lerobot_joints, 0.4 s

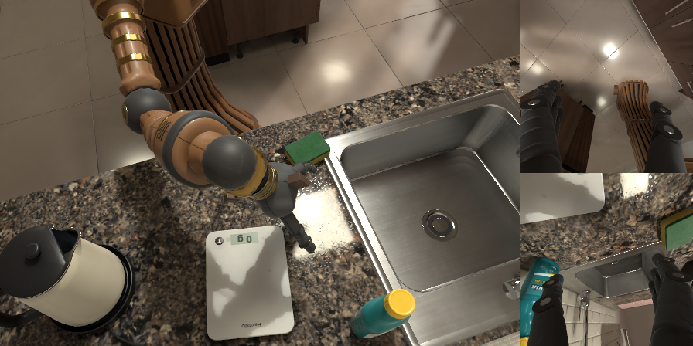R joints 50 42 68 -125 103 53, 671 -509 143, 39 31 -87, -51 86 8, 126, tips 0 -76 145, 23 74 147, 0 74 147, -23 74 147. L joints -10 142 120 -46 58 -68, 435 370 205, 0 0 -100, 0 -100 0, 126, tips 0 76 145, 23 -74 147, 0 -74 147, -23 -74 147. Torso joints 728. Camera 761 -781 776, -27 41 -87, 88 47 -6
{"right_j1.pos": 50.5, "right_j2.pos": 41.8, "right_j3.pos": 67.7, "right_j4.pos": -124.9, "right_j5.pos": 103.0, "right_j6.pos": 53.2, "right_grip.pos": 100, "right_thumb_x.pos": 0.0, "right_thumb_y.pos": -75.6, "right_thumb_z.pos": 145.3, "right_index_x.pos": 23.0, "right_index_y.pos": 73.9, "right_index_z.pos": 146.7, "right_middle_x.pos": 0.0, "right_middle_y.pos": 73.7, "right_middle_z.pos": 146.7, "right_ring_x.pos": -23.0, "right_ring_y.pos": 73.7, "right_ring_z.pos": 146.7, "left_j1.pos": -9.7, "left_j2.pos": 141.6, "left_j3.pos": 120.2, "left_j4.pos": -46.4, "left_j5.pos": 57.7, "left_j6.pos": -68.3, "left_grip.pos": 100, "left_thumb_x.pos": 0.0, "left_thumb_y.pos": 75.8, "left_thumb_z.pos": 144.9, "left_index_x.pos": 23.0, "left_index_y.pos": -74.1, "left_index_z.pos": 146.5, "left_middle_x.pos": 0.0, "left_middle_y.pos": -74.1, "left_middle_z.pos": 146.5, "left_ring_x.pos": -23.0, "left_ring_y.pos": -74.1, "left_ring_z.pos": 146.5, "t1.pos": 728.1}

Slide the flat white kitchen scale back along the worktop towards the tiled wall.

{"right_j1.pos": 50.5, "right_j2.pos": 41.8, "right_j3.pos": 67.8, "right_j4.pos": -125.0, "right_j5.pos": 103.0, "right_j6.pos": 53.3, "right_grip.pos": 100, "right_thumb_x.pos": 0.0, "right_thumb_y.pos": -76.4, "right_thumb_z.pos": 145.3, "right_index_x.pos": 23.0, "right_index_y.pos": 74.1, "right_index_z.pos": 146.7, "right_middle_x.pos": 0.0, "right_middle_y.pos": 73.6, "right_middle_z.pos": 146.8, "right_ring_x.pos": -23.0, "right_ring_y.pos": 73.6, "right_ring_z.pos": 146.8, "left_j1.pos": -9.6, "left_j2.pos": 141.5, "left_j3.pos": 120.3, "left_j4.pos": -46.6, "left_j5.pos": 57.8, "left_j6.pos": -68.3, "left_grip.pos": 100, "left_thumb_x.pos": 0.0, "left_thumb_y.pos": 75.8, "left_thumb_z.pos": 144.9, "left_index_x.pos": 23.0, "left_index_y.pos": -74.1, "left_index_z.pos": 146.5, "left_middle_x.pos": 0.0, "left_middle_y.pos": -74.1, "left_middle_z.pos": 146.5, "left_ring_x.pos": -23.0, "left_ring_y.pos": -74.1, "left_ring_z.pos": 146.5, "t1.pos": 728.1}
